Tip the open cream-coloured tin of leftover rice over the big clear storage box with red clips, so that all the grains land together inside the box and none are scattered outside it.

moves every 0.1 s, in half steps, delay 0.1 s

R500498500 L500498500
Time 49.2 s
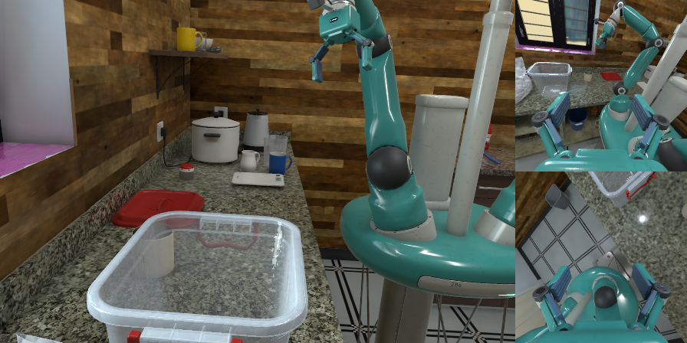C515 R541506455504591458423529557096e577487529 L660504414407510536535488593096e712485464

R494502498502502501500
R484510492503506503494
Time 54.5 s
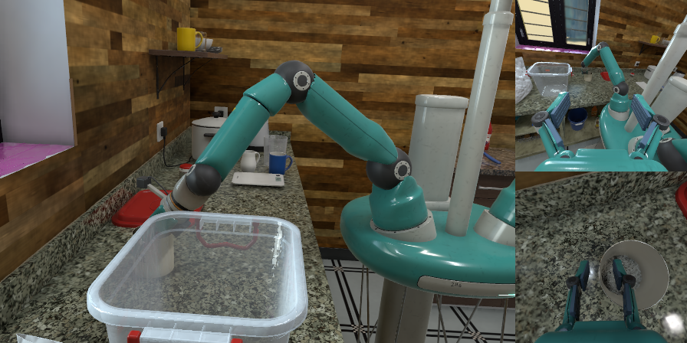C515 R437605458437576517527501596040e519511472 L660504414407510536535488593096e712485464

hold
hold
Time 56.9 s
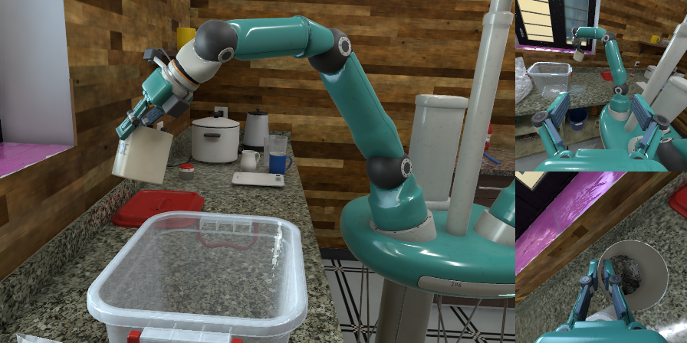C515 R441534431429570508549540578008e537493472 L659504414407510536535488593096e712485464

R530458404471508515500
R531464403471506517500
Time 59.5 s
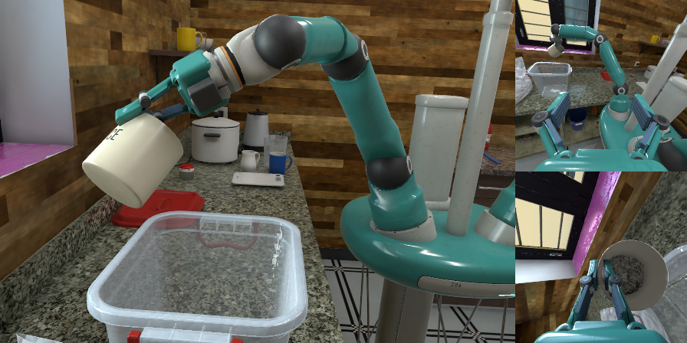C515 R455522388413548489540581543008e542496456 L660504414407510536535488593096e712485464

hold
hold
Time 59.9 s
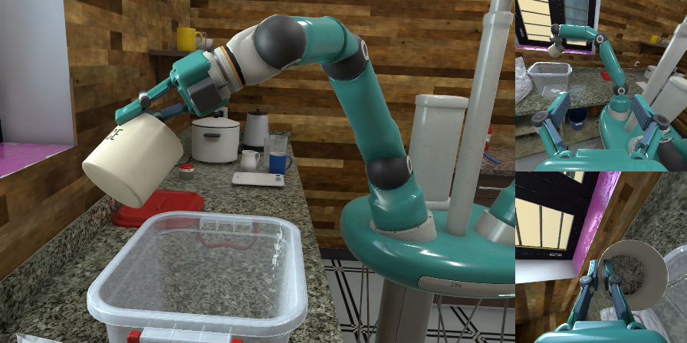C515 R455522388413548489540581543008e542496456 L660504414407510536535488593096e712485464

hold
hold
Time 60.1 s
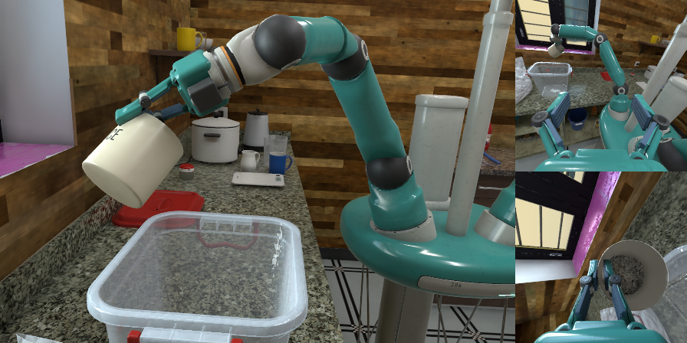C515 R455522388413548489540581543008e542496456 L660504414407510536535488593096e712485464

hold
R506494489495500502500
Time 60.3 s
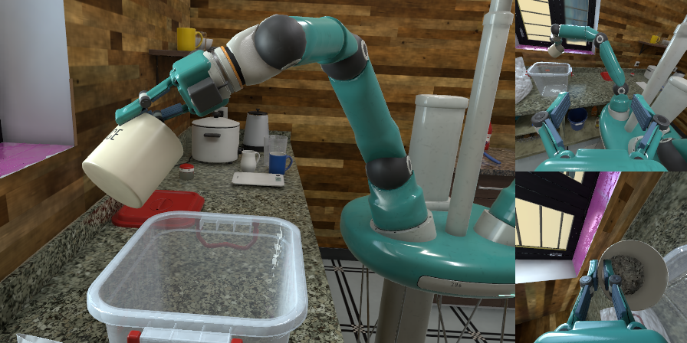C515 R455522388413548489540581543008e542496456 L660504414407510536535488593096e712485464

R512494472489502507500
R521498448481504510500
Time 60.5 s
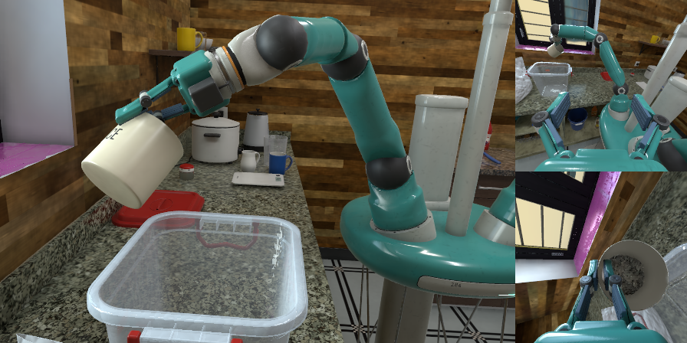C515 R456522386413547488539583541008e542496456 L659504414407510536535488593096e712485464

R529498430475506517500
R533500425470506519500
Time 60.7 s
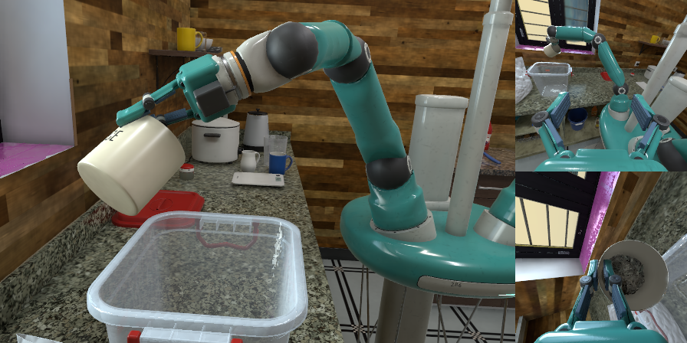C515 R457522381411544487537586536008e542497453 L660504414407510536535488593096e712485464

R533500427470504519500
R531502437470504519500
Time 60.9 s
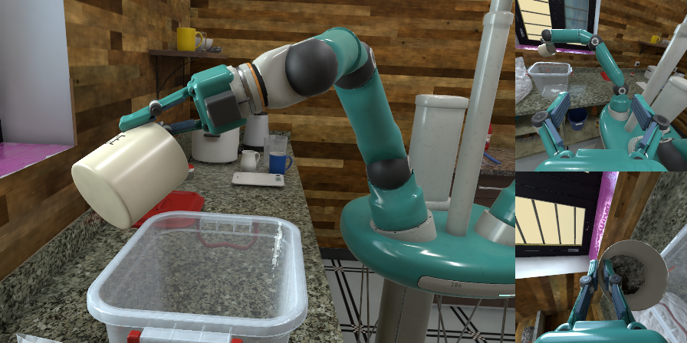C515 R462523371407533484530593522008e543500448 L660504414407510536535488593096e712485464

R530504447468504518500
R529506461467504520500
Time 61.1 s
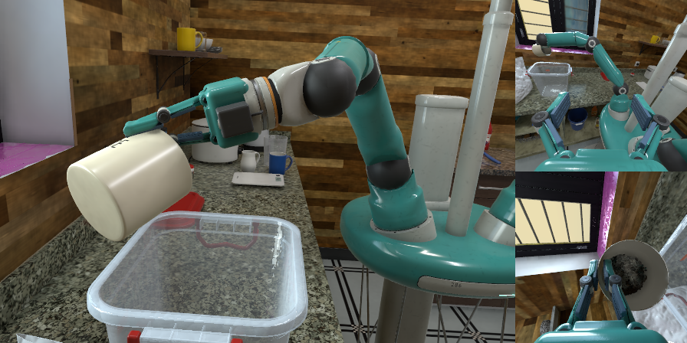C515 R465524364405525482523597511008e544503443 L660504414407510536535488593096e712485464

R525506477469506521500
R522504497470504519500
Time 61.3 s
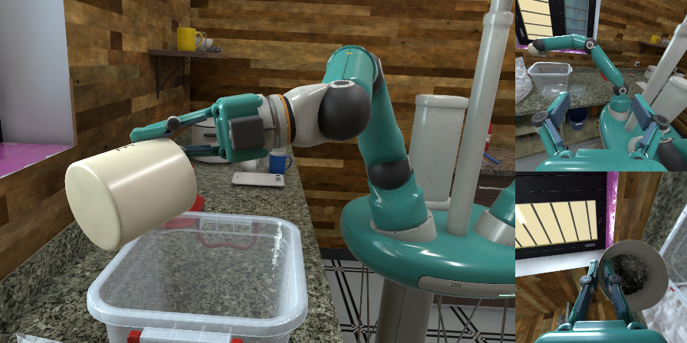C515 R468525360403515482516599499008e545505439 L660504414407510536535488593096e712485464

R519502511472504520500
R517496519472504518500
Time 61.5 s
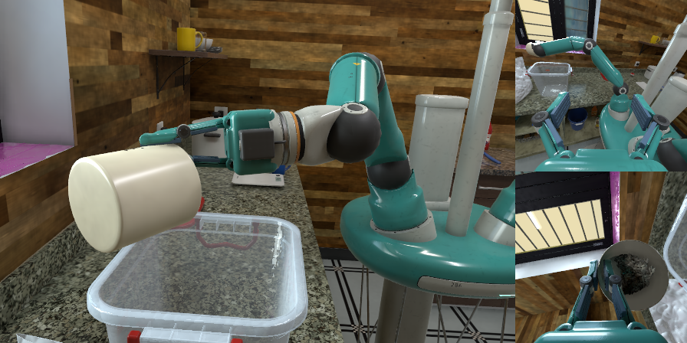C515 R471526360402506482509599487008e546506438 L659504414407510536535488593096e712485464

R515496518476504515500
R511496517480504514500
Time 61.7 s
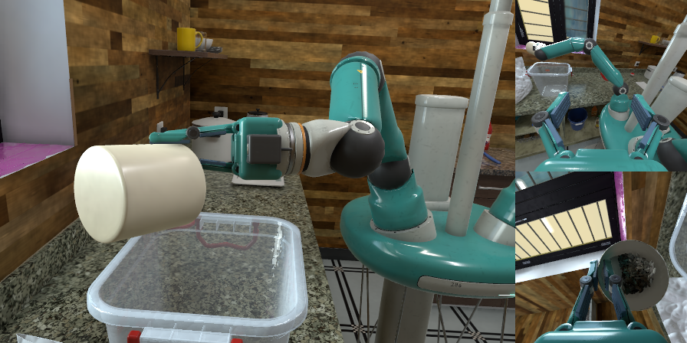C515 R472526362401498483502597478008e546505438 L660504414407510536535488593096e712485464

R509498516483502513500
R509500516483502511500
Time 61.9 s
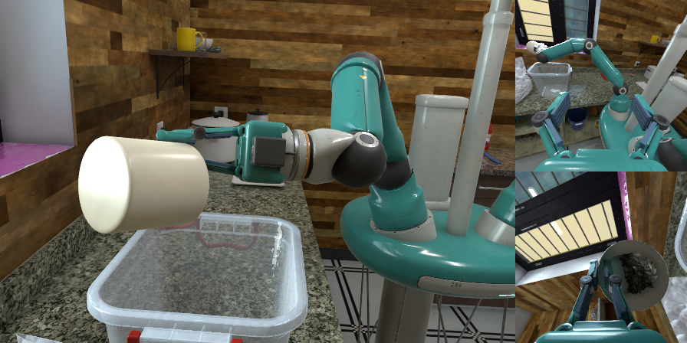C515 R474526363402492484497596471008e546505439 L660504414407510536535488593096e712485464

R510498514483502511500
R509498512485502512500
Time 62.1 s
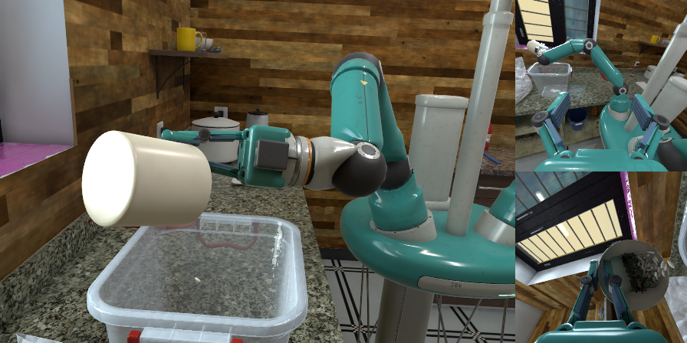C515 R475526365402487486493594465008e545506439 L659504414407510536535488593096e712485464

R509498512485504512500
R508498513485504512500
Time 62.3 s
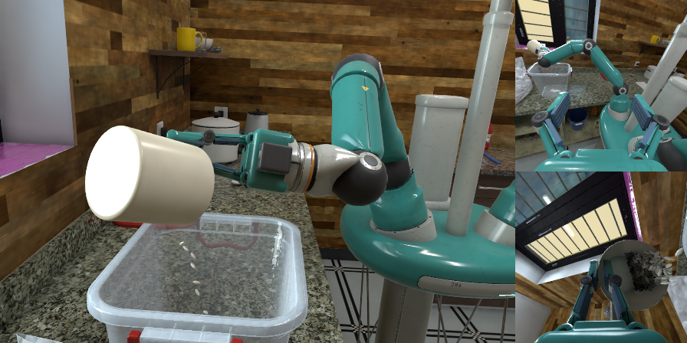C515 R476526366402482487489591460008e545506438 L660504414407510536535488593096e712485464

R510500514485502512500
R510500512485500512500
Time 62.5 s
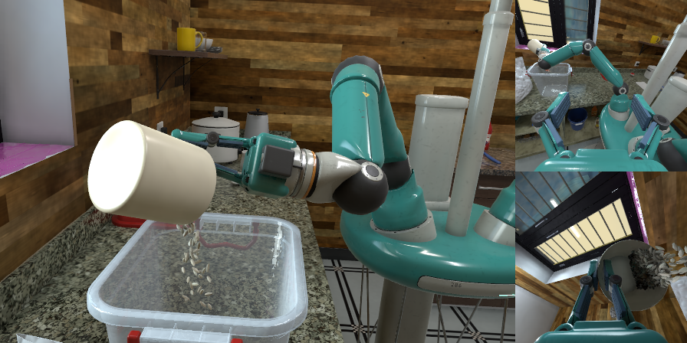C515 R476526367403478489484588455008e545507437 L660504414407510536535488593096e712485464

R510502512485502512500
R509502512485502512500
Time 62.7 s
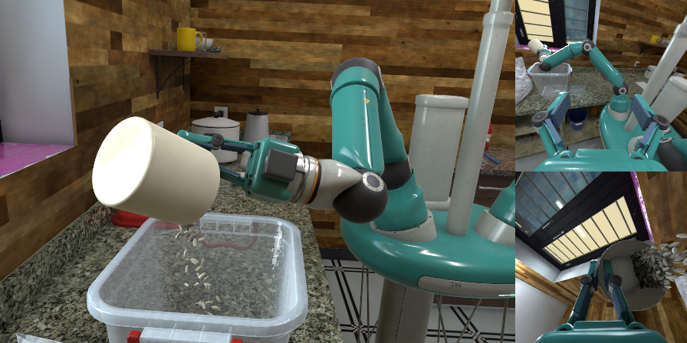C515 R478527368404473491481585451008e545508436 L660504414407510536535488593096e712485464

R507502509486502510500
R506500508488502509500
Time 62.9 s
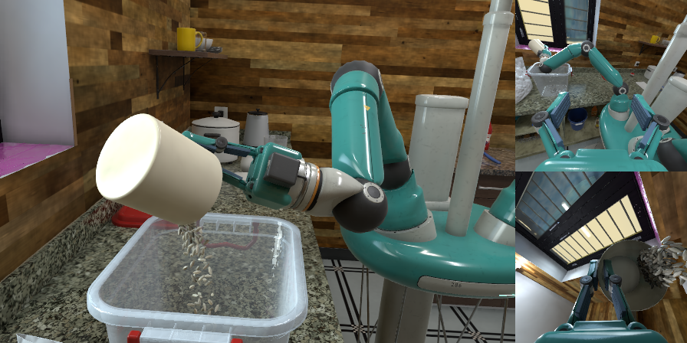C515 R479528369405469493477581446008e544509435 L660504414407510536535488593096e712485464

R504498506
R503498503497500503500
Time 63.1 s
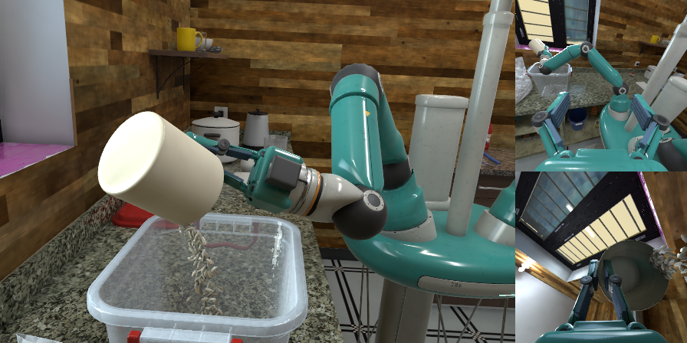C515 R479528370406466495475579444008e544511434 L660504414407510536535488593096e712485464

hold
hold
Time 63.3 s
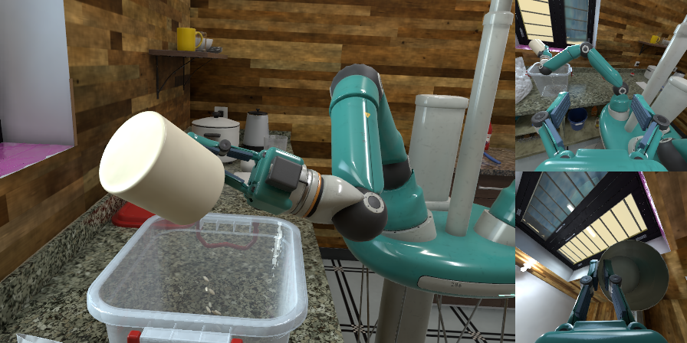C515 R479528370406465495474578443008e544511434 L660504414407510536535488593096e712485464

hold
hold
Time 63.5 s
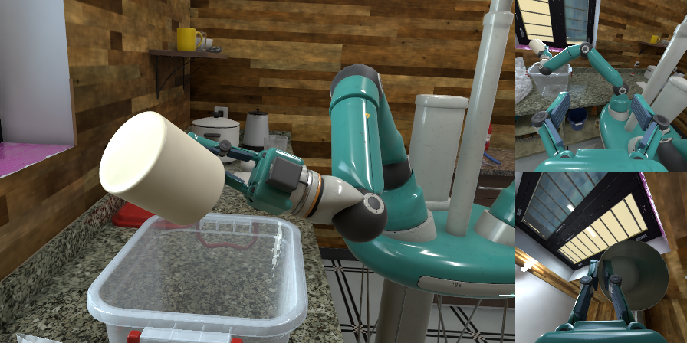C515 R479528370406465495474578443008e544511434 L660504414407510536535488593096e712485464

hold
hold
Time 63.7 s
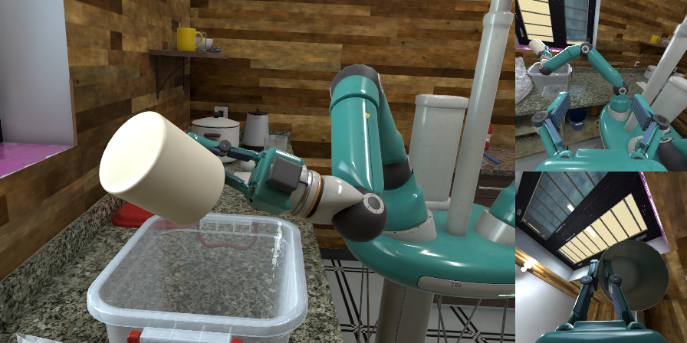C515 R479528370406465495474578443008e544511434 L660504414407510536535488593096e712485464

hold
hold
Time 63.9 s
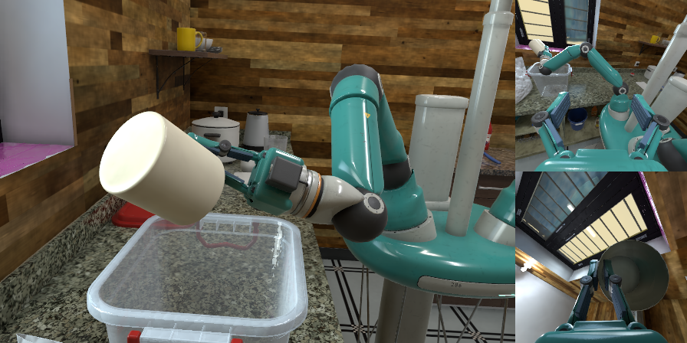C515 R479528370406465495474578443008e544511434 L660504414407510536535488593096e712485464

hold
hold
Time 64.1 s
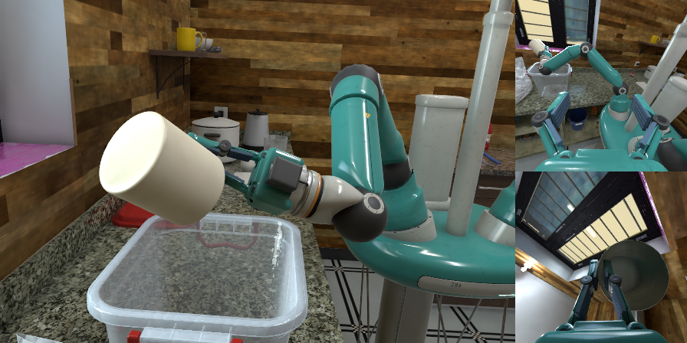C515 R479528370406465495474578443008e544511434 L660504414407510536535488593096e712485464

hold
hold
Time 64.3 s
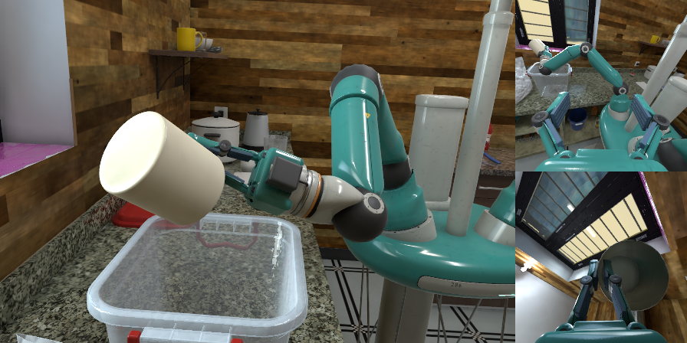C515 R479528370406465495474578443008e544511434 L660504414407510536535488593096e712485464

R499494502504500499500
R499490502511500498500
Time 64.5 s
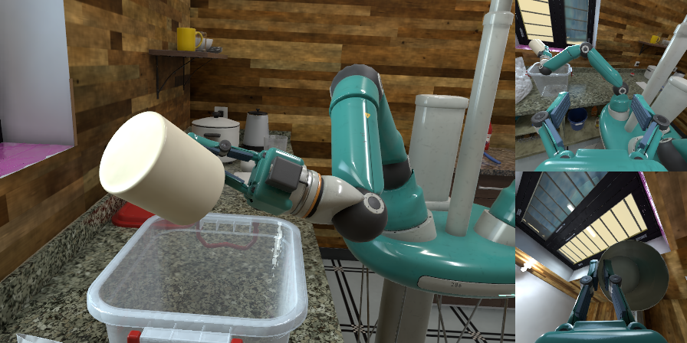C515 R479528370406465495474579444008e544511434 L660504414407510536535488593096e712485464

R494484504519502494500
R488480509527502490500
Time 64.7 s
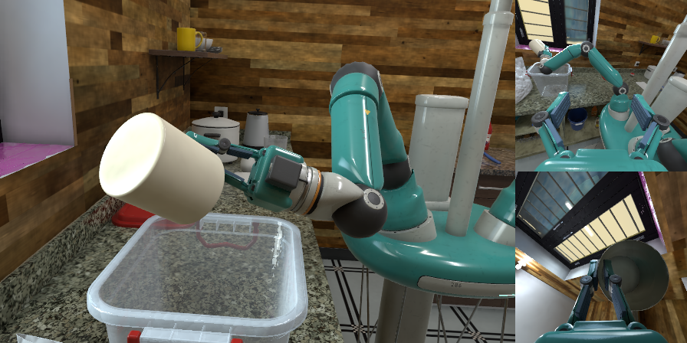C515 R479527370406467493475582449008e544510435 L660504414407510536535488593096e712485464

R482478515532502488500
R475476523534502489500
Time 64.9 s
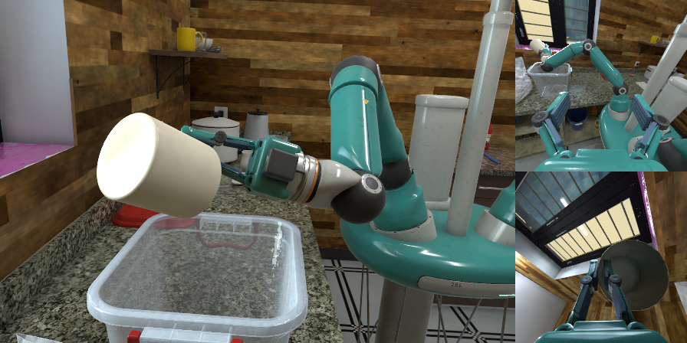C515 R478526371404472490479589459008e544507438 L660504414407510536535488593096e712485464

R468478531533502486500
R464482536533500486500
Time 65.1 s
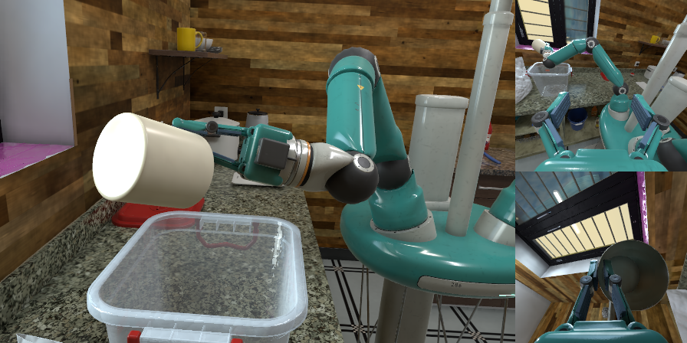C515 R474523374403478488483594471008e544504442 L660504414407510536535488593096e712485464

R459486543533500486500
R455490548533500484500
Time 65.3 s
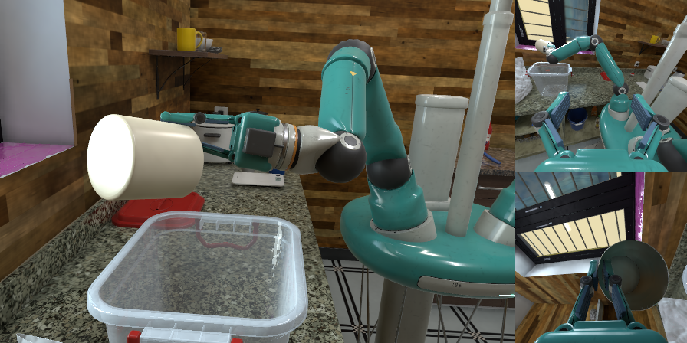C515 R470522378402485485488598484008e544500448 L660504414407510536535488593096e712485464

R454496552531500484500
R453500555531500484500
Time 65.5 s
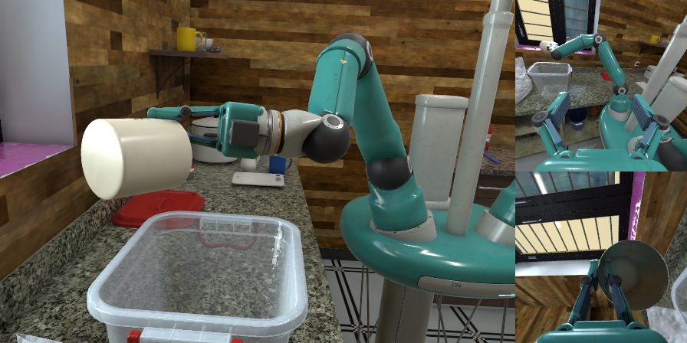C515 R465521383402494484494600497008e543497453 L660504414407510536535488593096e712485464

R453506560531500484500
R454512562532498482500
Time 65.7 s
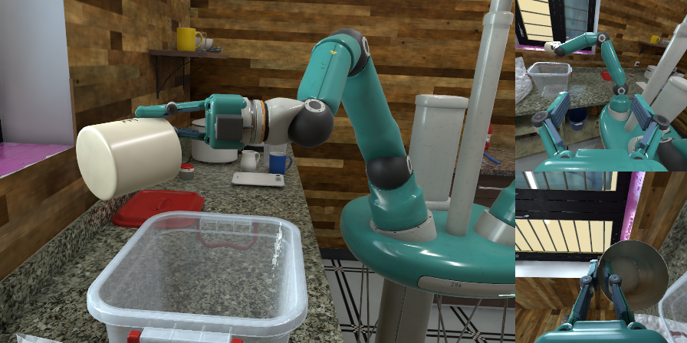C515 R460522389401502484500600509008e543494459 L660504414407510536535488593096e712485464

R456520565532498482500
R457524567530498481500
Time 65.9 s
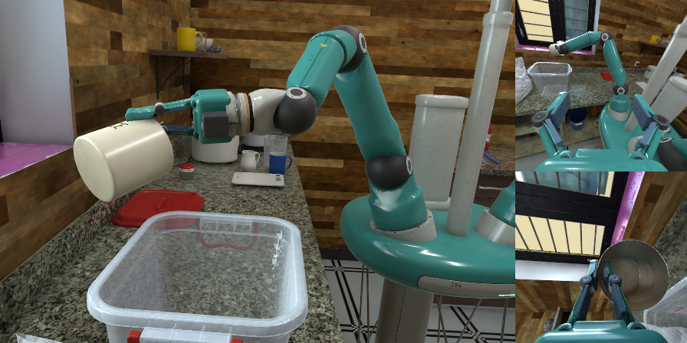C515 R454524396402511483507597522008e542492464 L660504414407510536535488593096e712485464

R459530568530498481500
R462534569530498481500
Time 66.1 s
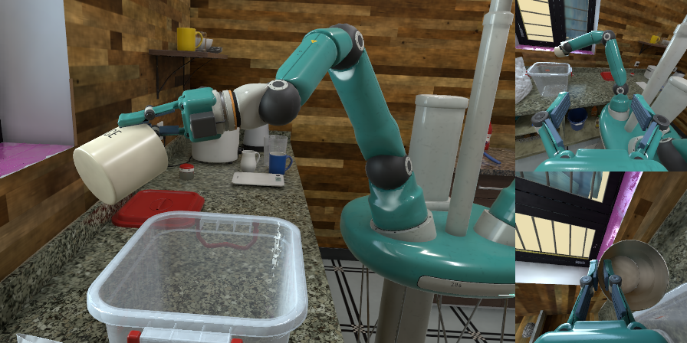C515 R450528403403520484514593533008e542491468 L660504414407510536535488593096e712485464

R467542569530496481500
R469546570532496482500
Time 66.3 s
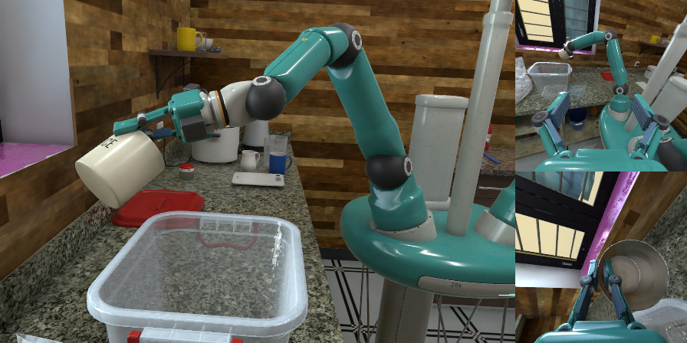C515 R445532410405529486520588544008e542490471 L660504414407510536535488593096e712485464

R471552568533496480500
R476556568531494479500
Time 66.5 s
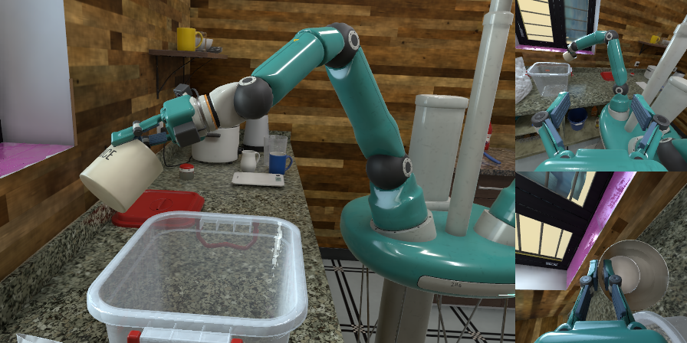C515 R442538418408537488525580555008e541490474 L660504414407510536535488593096e712485464

R480560567530494481500
R483562566530494481500
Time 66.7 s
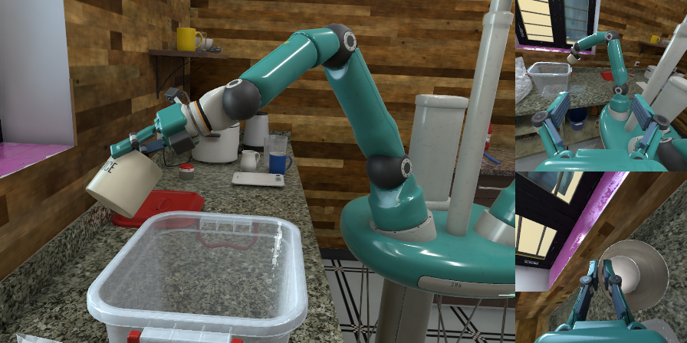C515 R439545425411545491529571564008e540491475 L660504414407510536535488593096e712485464

R487564561531494479500
R490564558531492479500
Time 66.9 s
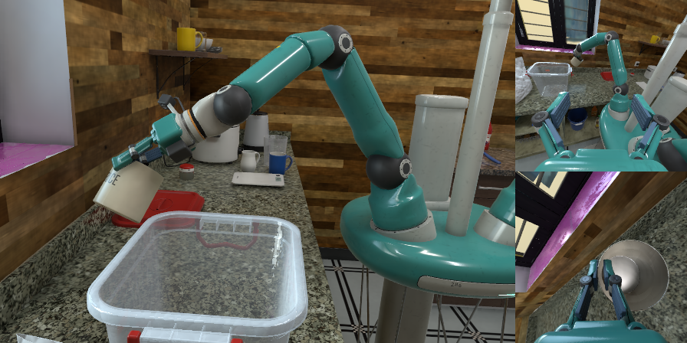C515 R437552432415552494533560573008e539491476 L660504414407510536535488593096e712485464

R492564557530492481500
R496564554530492481500
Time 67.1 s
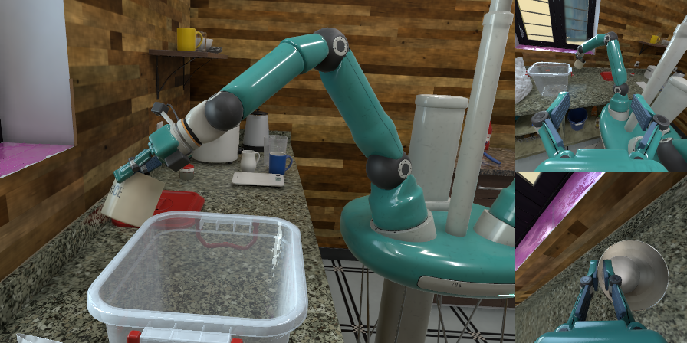C515 R436560438419559498534549580008e536493476 L660504414407510536535488593096e712485464

R499564551530490481500
R500564547530490481500
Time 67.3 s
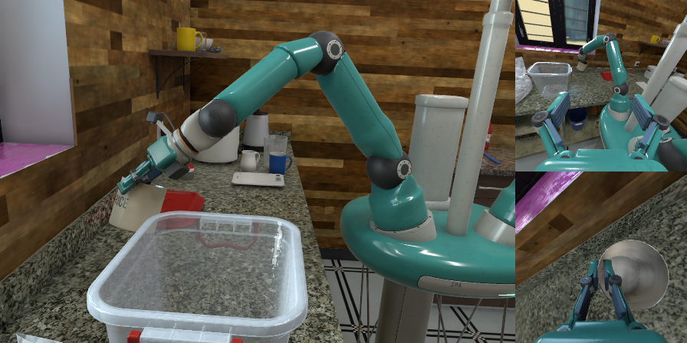C515 R436567444424565503534537586008e534495476 L660504414407510536535488593096e712485464

R502570543533490480500
R504576542530490481500
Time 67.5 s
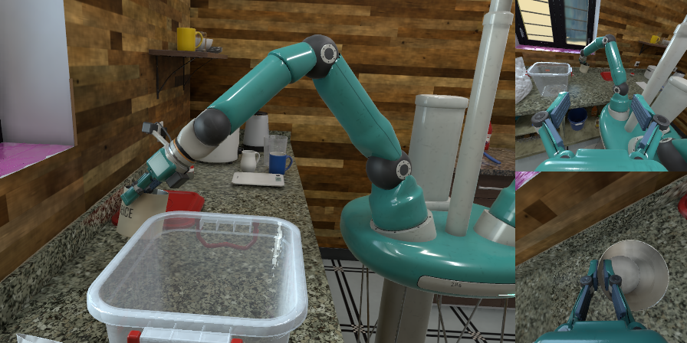C515 R436575449429570508533524591008e531497476 L660504414407510536535488593096e712485464

R505580540525490483500
R506578536522490487500
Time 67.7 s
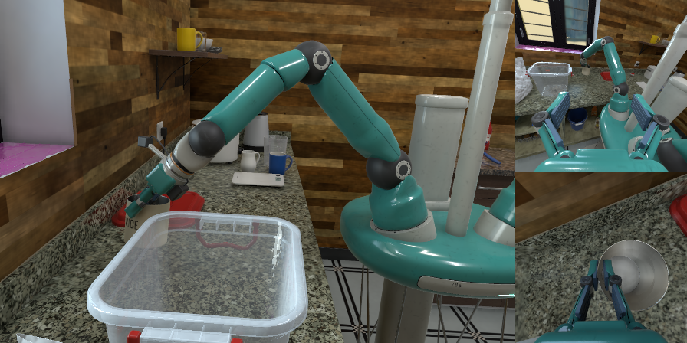C515 R436584454433573513531512594008e528500475 L660504414407510536535488593096e712485464

R506570525515494493500
R506562513508498496500
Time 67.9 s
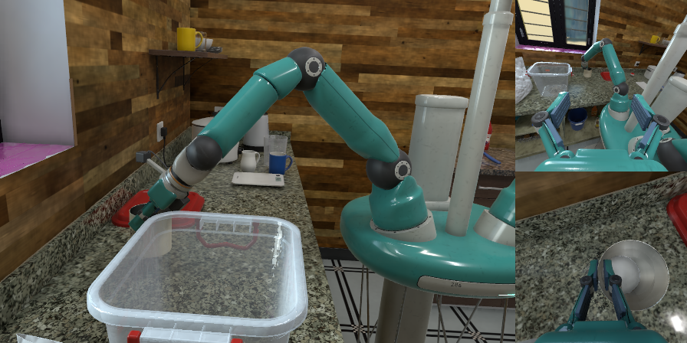C515 R436593457436575516528503596008e524503474 L660504414407510536535488593096e712485464

R502552505
R501540503
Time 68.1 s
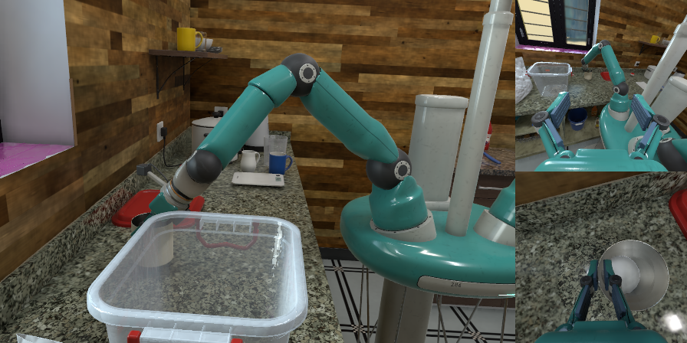C515 R437600458437575517527501596008e522507473 L660504414407510536535488593096e712485464

R501526503
R502514501
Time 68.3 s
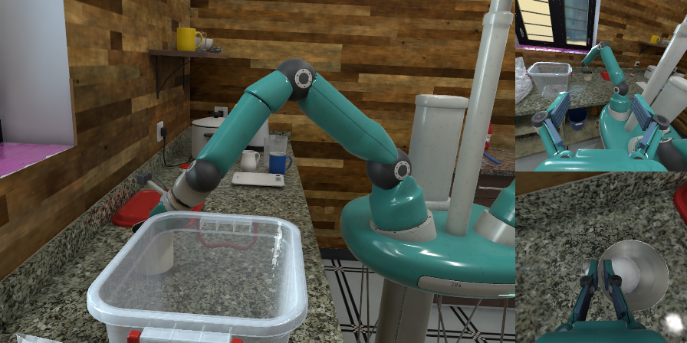C515 R437604458437575517527501596008e520509473 L659504414407510536535488593096e712485464

hold
R502498501503500499500
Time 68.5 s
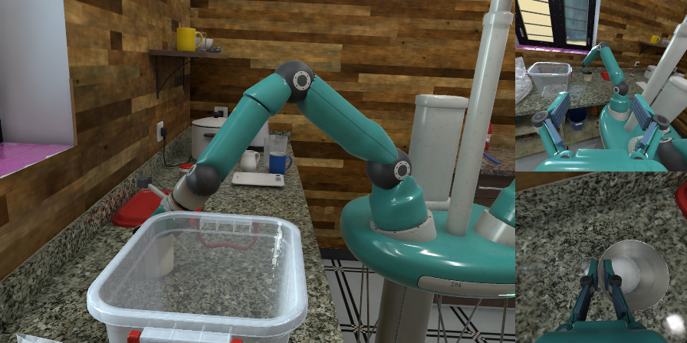C515 R437605458437575517527501596008e519511472 L660504414407510536535488593096e712485464

R500498500
hold
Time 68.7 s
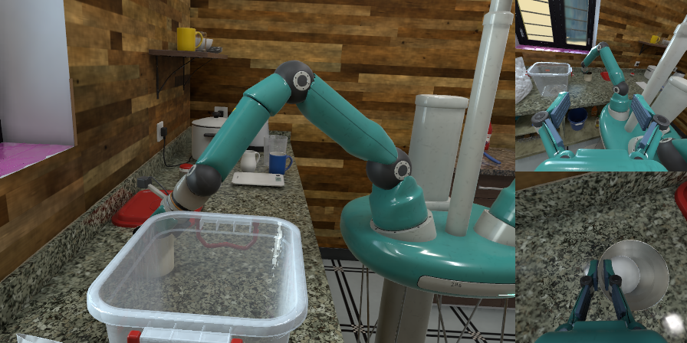C515 R437605458437575518527500596008e519511472 L660504414407510536535488593096e712485464

R500498500500498500534
hold
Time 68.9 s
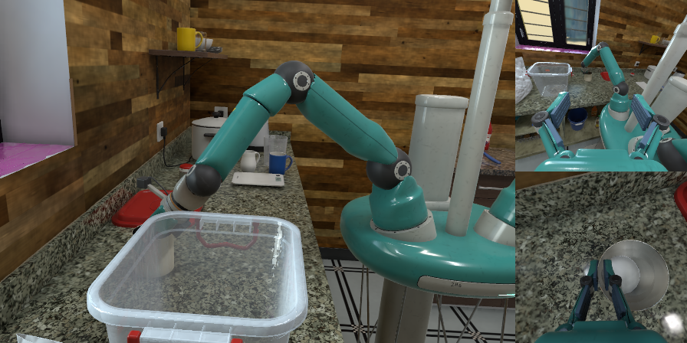C515 R437605458437575518527500596008e519511472 L660504414407510536535488593096e712485464

hold
hold
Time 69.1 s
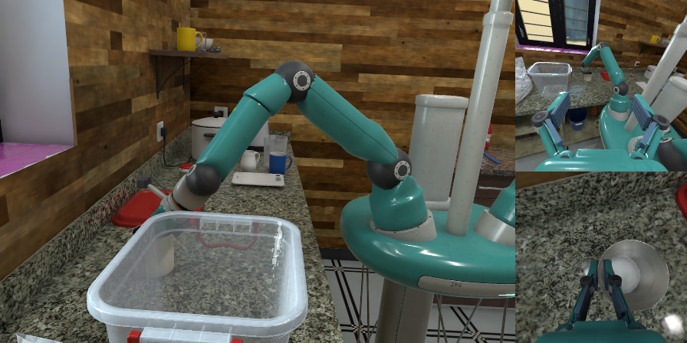C515 R437605458437576517527500596010e519511472 L660504414407510536535488593096e712485464

hold
hold
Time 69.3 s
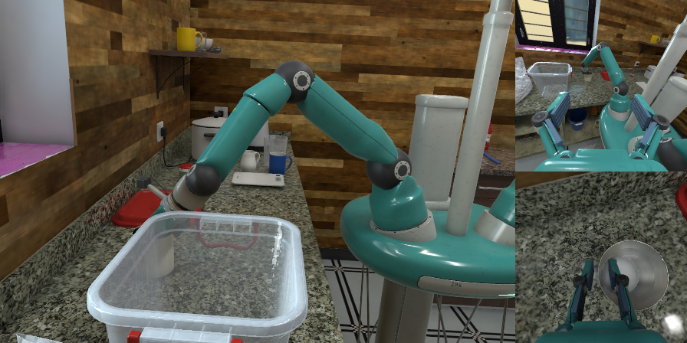C515 R437605458437576517527500596031e519511472 L660504414407510536535488593096e712485464

hold
hold
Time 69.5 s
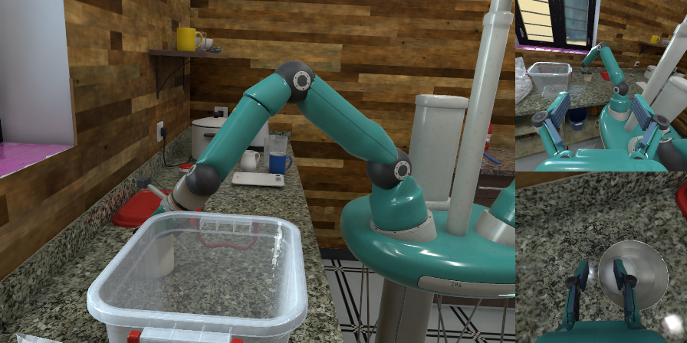C515 R437605458437576517527500596042e519511472 L660504414407510536535488593096e712485464

hold
R504488499
R509472499
R517450495
